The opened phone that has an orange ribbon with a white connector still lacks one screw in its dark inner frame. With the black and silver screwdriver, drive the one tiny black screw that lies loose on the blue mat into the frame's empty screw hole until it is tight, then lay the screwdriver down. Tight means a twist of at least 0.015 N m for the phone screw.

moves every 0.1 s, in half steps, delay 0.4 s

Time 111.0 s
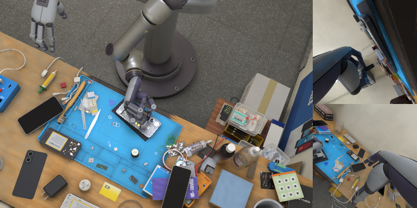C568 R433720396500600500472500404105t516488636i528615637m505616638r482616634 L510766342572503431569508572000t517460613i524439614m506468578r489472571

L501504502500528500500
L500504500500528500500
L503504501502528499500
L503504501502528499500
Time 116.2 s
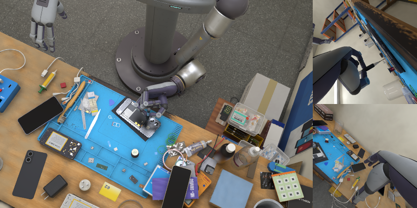C568 R433720396500600500472500404105t516488636i528615637m505616638r482616634 L507764341480501402598508480000t518460613i524439614m506468578r489472571

L496500500500434500500
L496500500500436500500
L496502500500442500500
L496506500500452500500
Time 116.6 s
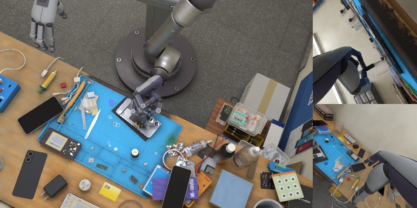C568 R433720396500600500472500404105t516488636i528615637m505616638r482616634 L509765341528502404596507528000t518460613i524439614m506468578r489472571

L497506499499472503500
hold
L500502500500498500500t500491493i499509494
L500500500
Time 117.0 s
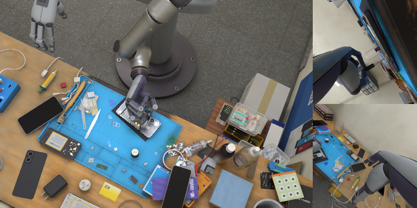C568 R433720396500600500471500404105t516488636i528615637m506616638r482616634 L510765342566502425575507566000t518460613i524439614m505468578r489472571

hold
hold
Li500508496
hold
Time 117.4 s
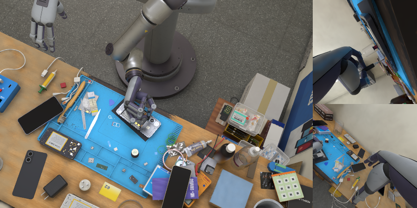C568 R433720396500600500472500404105t516488636i528615637m505616638r482616634 L510766342572502431569508572000t518460613i524440614m506468578r489472571

hold
L500500500499500503500
L500500500496500506500
L500502500
hold
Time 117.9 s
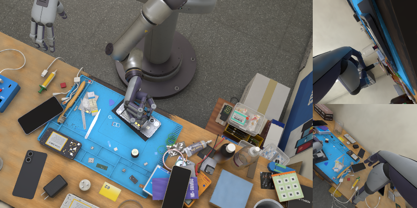C568 R433720396500600500472500404105t516488636i528615637m505616638r482616634 L510766342572502431569508572000t517460613i524440613m505468578r489472571

hold
hold
hold
L500502500
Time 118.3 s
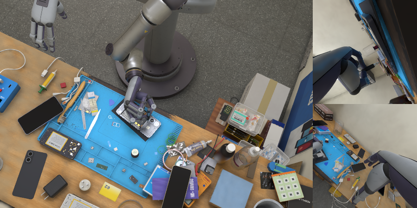C568 R433720396500600500472500404105t516488636i528615637m505616638r482616634 L510766342572503431569511572000t517460613i524440613m506468578r489472571

hold
L500504500
hold
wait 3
L503502501500506500500
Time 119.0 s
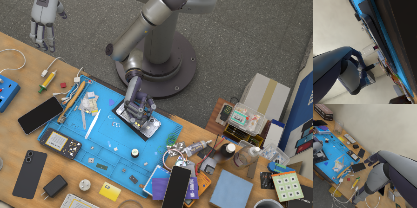C568 R433720396500600500472500404105t516488636i528615637m505616638r482616634 L510766342572503431568511572000t517460613i524440613m505468578r489472571

L503502501500514500500i499507497
L502502499500520500500
L500502500500524500500
L501502502500528500500
L503502501500530500500
